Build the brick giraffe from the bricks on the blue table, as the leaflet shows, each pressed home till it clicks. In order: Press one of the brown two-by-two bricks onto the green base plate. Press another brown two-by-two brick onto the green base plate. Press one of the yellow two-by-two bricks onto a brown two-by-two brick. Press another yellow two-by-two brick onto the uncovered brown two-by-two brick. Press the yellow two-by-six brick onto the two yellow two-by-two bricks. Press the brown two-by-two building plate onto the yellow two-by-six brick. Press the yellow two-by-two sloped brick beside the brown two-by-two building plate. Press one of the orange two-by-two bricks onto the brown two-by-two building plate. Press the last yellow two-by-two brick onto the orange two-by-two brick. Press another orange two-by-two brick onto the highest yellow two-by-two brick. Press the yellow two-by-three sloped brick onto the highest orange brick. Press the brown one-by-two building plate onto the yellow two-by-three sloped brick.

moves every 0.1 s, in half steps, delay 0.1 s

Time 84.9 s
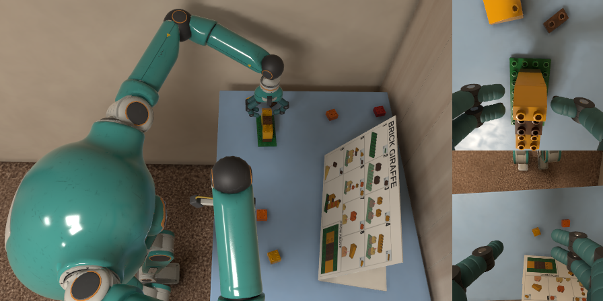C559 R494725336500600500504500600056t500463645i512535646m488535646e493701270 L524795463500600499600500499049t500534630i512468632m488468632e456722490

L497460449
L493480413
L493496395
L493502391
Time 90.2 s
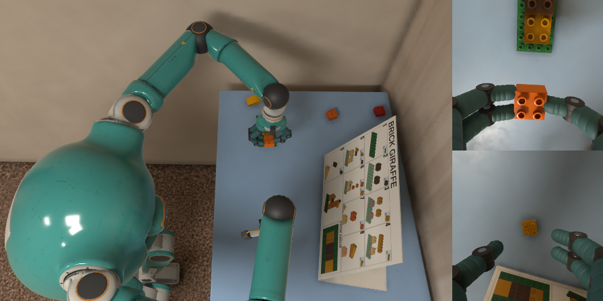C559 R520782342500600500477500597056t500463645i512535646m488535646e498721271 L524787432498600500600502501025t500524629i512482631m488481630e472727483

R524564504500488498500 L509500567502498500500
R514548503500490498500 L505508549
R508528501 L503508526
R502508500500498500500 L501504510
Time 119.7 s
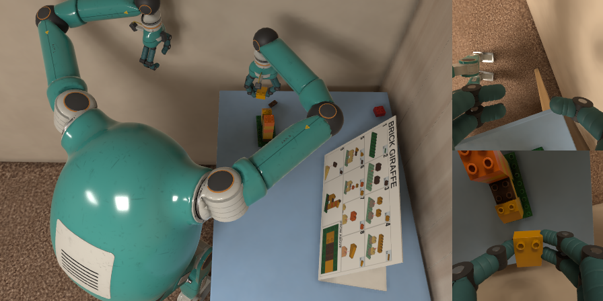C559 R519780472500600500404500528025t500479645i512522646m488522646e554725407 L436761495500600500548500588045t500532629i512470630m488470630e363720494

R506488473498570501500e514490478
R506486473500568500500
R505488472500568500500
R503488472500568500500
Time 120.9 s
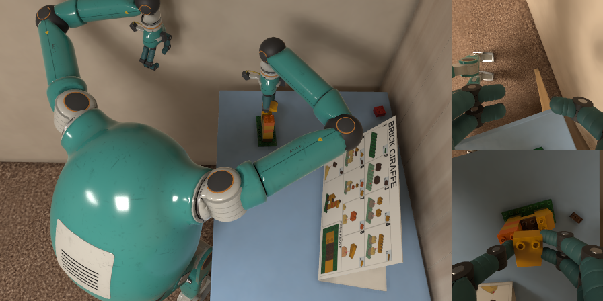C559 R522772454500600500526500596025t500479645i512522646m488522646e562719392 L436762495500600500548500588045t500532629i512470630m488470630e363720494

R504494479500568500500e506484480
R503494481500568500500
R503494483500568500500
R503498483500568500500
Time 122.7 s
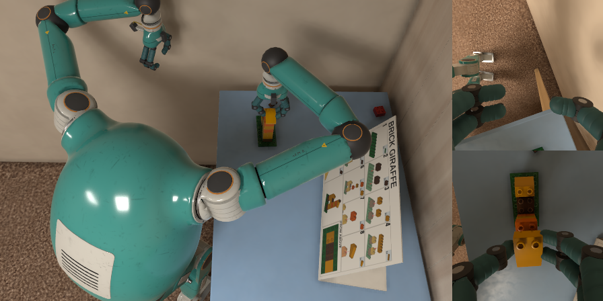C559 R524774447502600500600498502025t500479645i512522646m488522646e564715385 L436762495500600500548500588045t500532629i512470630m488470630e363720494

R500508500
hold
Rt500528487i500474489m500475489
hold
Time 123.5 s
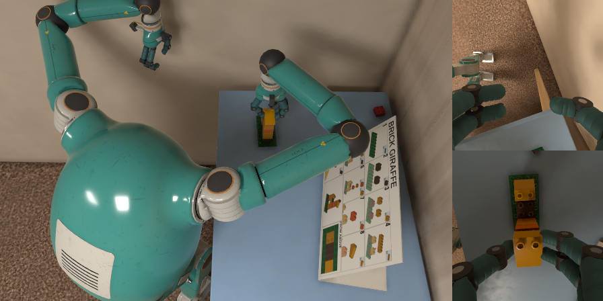C559 R524776448503600500600497502025t500479645i512521646m488521646e564716386 L436762495500600500548500588045t500532629i512470630m488470630e363720494

R500510500
R500512500
R500516500
R502520499
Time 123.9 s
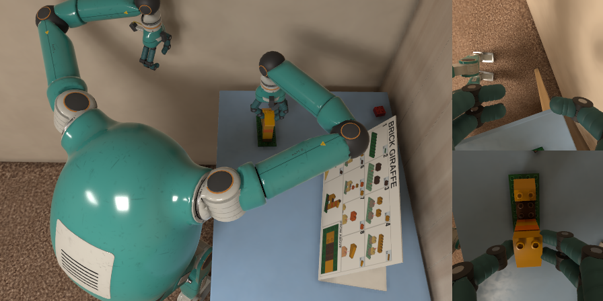C559 R523778448503600500600497502025t500479645i512521646m488521646e564717386 L436762495500600500548500588045t500532629i512470630m488470630e363720494

R502522499
hold
Rt500530485i500476491m500477491
hold
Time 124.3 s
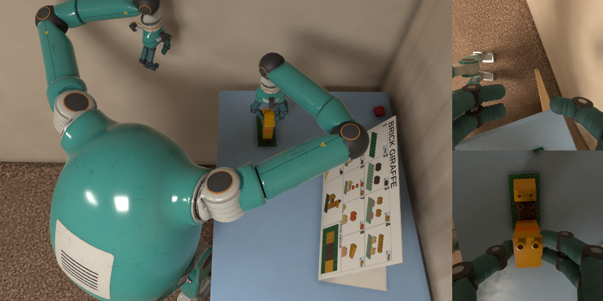C559 R523779448503600501600497502025t500479644i512521646m488521646e564718386 L436762495500600500548500588045t500532629i512470630m488470630e363720494

hold
R502510499
R502504499
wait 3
Rt500521491i500480494m500480494
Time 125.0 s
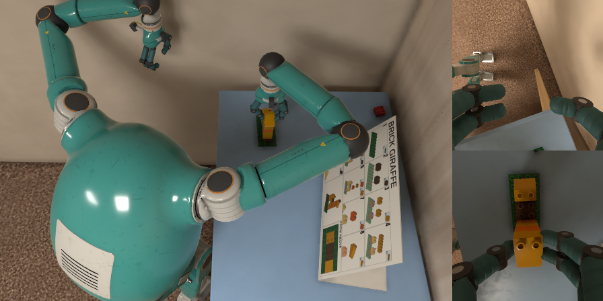C559 R523779448503600500600497502025t500480644i512522646m488522646e564717386 L436762495500600500548500588045t500532629i512470630m488470630e363720494

Rt500509500i500496501m500497502
Rt500480507i500524505m500519505
Rt500459505i500539503m500539503
R501504502t500456501i500546498m500541500
Rt500464494m500533496
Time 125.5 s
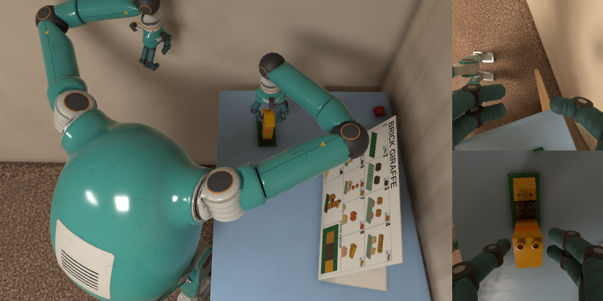C559 R524780448503600500600497502061t500462651i512541652m488539651e564718386 L436762495500600500548500588045t500532629i512470630m488470630e363720494

Ri500518496m500520496
Rt500490497
Rt500498500i500503499
Rt500498499m500501499
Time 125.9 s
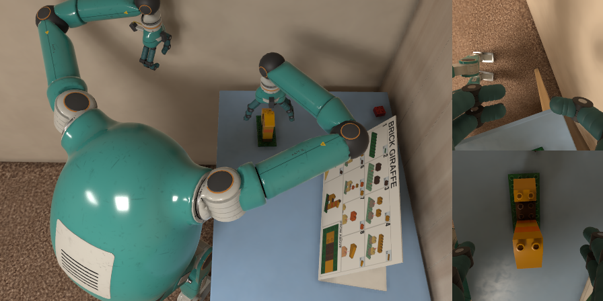C559 R523779448503600500600497502126t500427646i512574647m488573647e564718386 L436762495500600500548500588045t500532629i512470630m488470630e363720494

R500492500t500507500i500494500m500494500
R501468502t500511500i500488500m500488500
R503452512500496500500t500511500m500489500
R507466530500482500500t500508499i500490499m500490499
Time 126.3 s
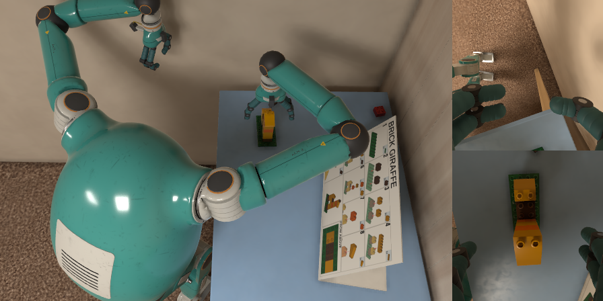C559 R524776448503600500600497502118t500432646i512567647m488567647e564716386 L436762495500600500548500588045t500532629i512470630m488470630e363720494

R509488546500468500500t500506499i500490499m500490499
R513500553500452500500t500505500i500489500m500490500
R513504553500440500500t500506500i500488500m500488500e485508535
R513508553500434500500t500507500i500488497m500488497e483508536
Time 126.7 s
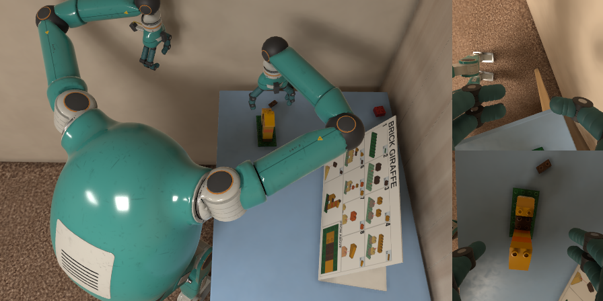C559 R526772457502600501597497525095t500442646i512554647m488554647e561716392 L436762495500600500548500588045t500532629i512470630m488470630e363720494

R511510554500434500500t500508500i500488493m500489494e481508537
R510512552500434500500t500508500i500487486m500487487
R511516550502434499500t500508498i500488487m500488487
R511522550502434499500t500509494i500489491m500489490
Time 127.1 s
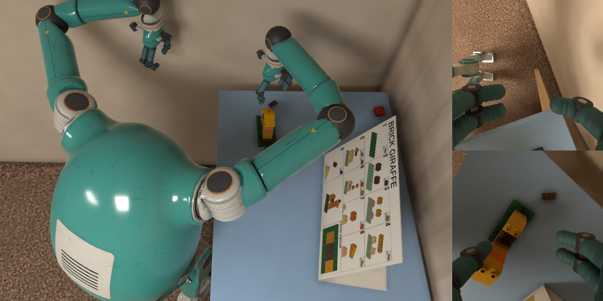C559 R528774469502600501574498568070t500451646i512537639m488538640e557718400 L436762495500600500548500588045t500532629i512470630m488470630e363720494

R511528545500434500500t500509491i500490497m500490496
R510534542500434500500t500510487i500494499
R509540535502434499500t500511489i500495500m500495500
R506546528502434499500t500509493e487520519
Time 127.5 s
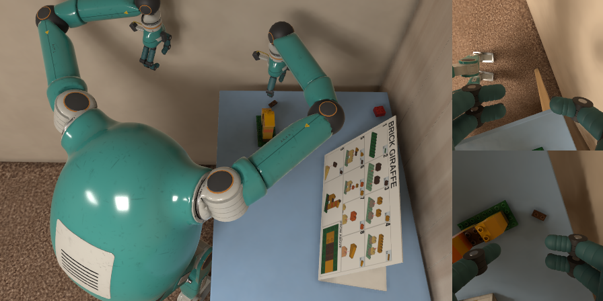C559 R530780479500600502532498595045t500463636i512525631m488525631e553723407 L436762495500600500548500588045t500532629i512470630m488470630e363720494

R505548522500434500500t500507498
R505544515500434500500t500506500
R502542510500434500500t500495503
R501536506500434500500t500503500
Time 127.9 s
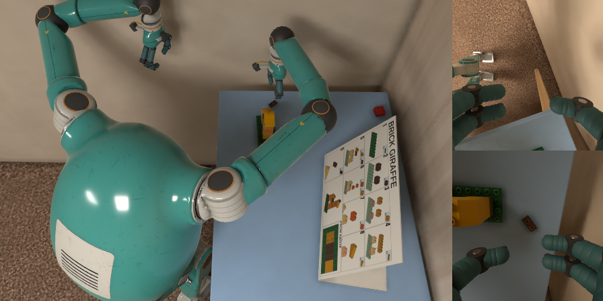C559 R532790484499600502482498598032t500473630i512522631m488523631e550729411 L436762495500600500548500588045t500532629i512470630m488470630e363719494

R502530504502438499500
R501526502502450499500
R498520501500466500500
R498512501500484500500
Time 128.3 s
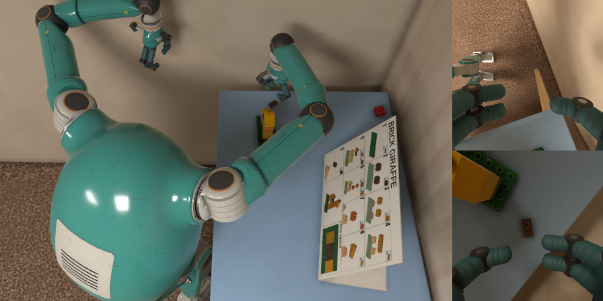C559 R532797485499600502441498581030t500475630i512522631m488523631e550733411 L436762495500600500548500588045t500532629i512470630m488470630e363719494

hold
hold
R502526499e500506500
R499552498
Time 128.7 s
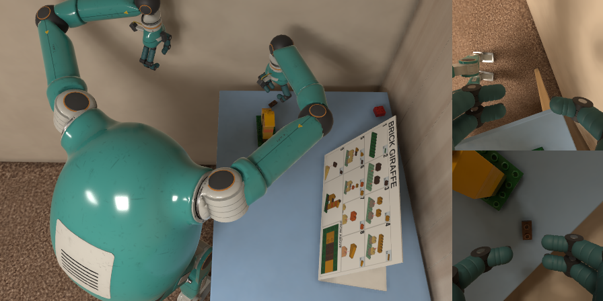C559 R532798485499600502436498576030t500476630i512522631m488523631e549734412 L436762495500600500548500588045t500532629i512470630m488470630e363719494

R499560498
R500552500
R500540500
R500526500
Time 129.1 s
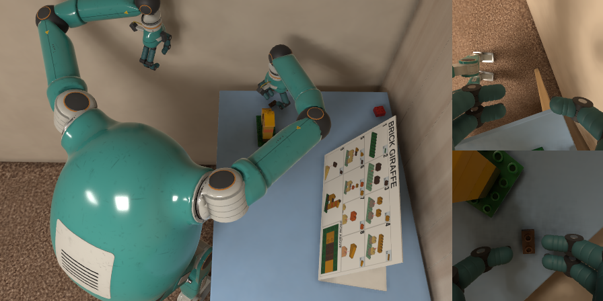C559 R532810485499600502436498577030t500476630i512522631m488523631e549739412 L436762495500600500548500588045t500532629i512470630m488470630e363720494

R502514499
R500508500
hold
hold
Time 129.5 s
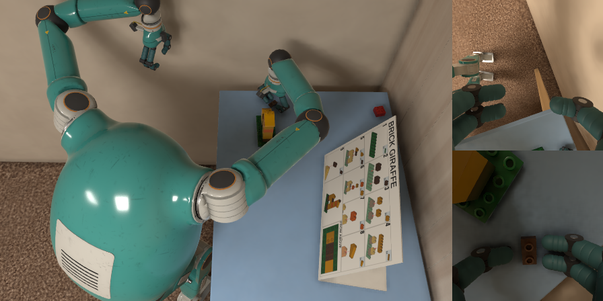C559 R532814485499600502436498577029t500476629i512522631m488523631e548741412 L436762495500600500548500588045t500532629i512470630m488470630e363720494

Rt500503500i500495500m500495500
Rt500504500
R500504500i500495500m500495500
Rt500503500i500495500m500495500
Rt500503501i500495500m500495500
Ri500495500m500495500
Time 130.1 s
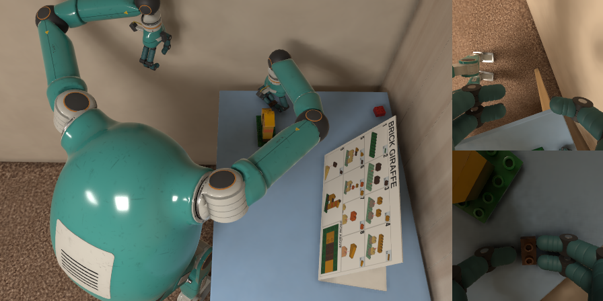C559 R532814485499600502436498577020t500480629i512517631m488517631e548741412 L436762495500600500548500588045t500532629i512470630m488470630e363720494

Rt500503500i500495500m500495500
Rt500504500i500495500m500495500
Rt500499500i500498500m500498500
Rt500506497i500495497m500495497
Rt500513493i500490494m500490494
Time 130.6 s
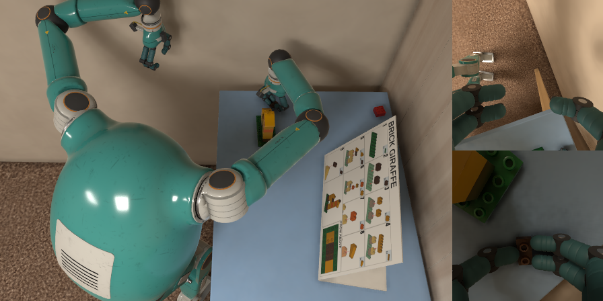C559 R532814485499600502436498577012t500482629i512511631m488511631e548741412 L436762495500600500548500588045t500532629i512470630m488470630e363720494

Rt500518489i500486491m500486491
Ri500487492m500487492
R500502500t500518489i500485492m500485492
hold
hold
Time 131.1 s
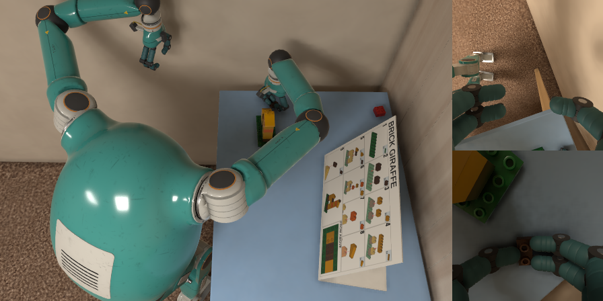C559 R532814485499600502436498577010t500484629i512511630m488511630e548741412 L436762495500600500548500588045t500532629i512470630m488470630e363720494

hold
R500502500
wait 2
R499476498
R499448498500502500500
R500420496500512500500e511454495
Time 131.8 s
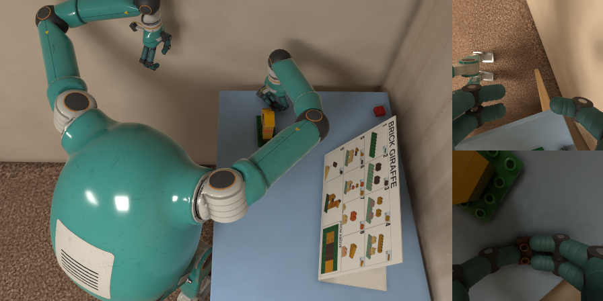C559 R531812484499600501436498577010t500484629i512510631m488510631e549741412 L436762495500600500548500588045t500532629i512470630m488470630e363720494

R497408488500524500500e513446490
R495404478500530500500e518448481
R495406469498530501500e519448474
R493414455498528501500
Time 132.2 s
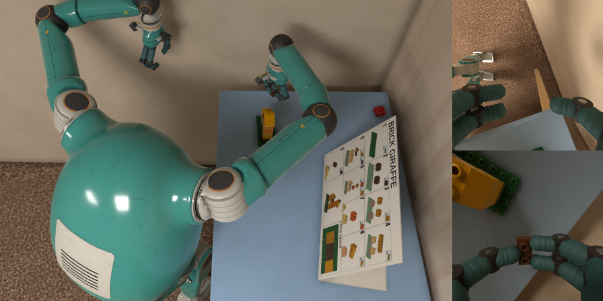C559 R531793482499600502448497585010t500484629i512510631m488510631e552730409 L436761495500600500548500588045t500532629i512470630m488470630e363719494

R489420441500528500500
R487438425500530500500
R487452416498530501500
R486464414498530501500
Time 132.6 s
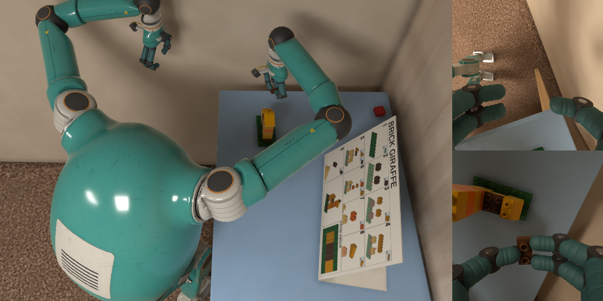C559 R529776470500600503468497595010t500484629i512510631m488510631e558721399 L436762495500600500548500588045t500532629i512470630m488470630e363720494

R488476422498530501500
R490492439498528501500
R493506455498526501500
R496508476498518501500
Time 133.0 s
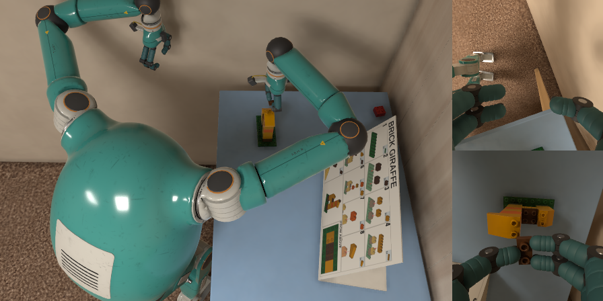C559 R526770453500600502490498599010t500484629i512510631m488510631e564717387 L436762495500600500548500588045t500532629i512470630m488470630e363720494

hold
hold
hold
R491510504496500502500
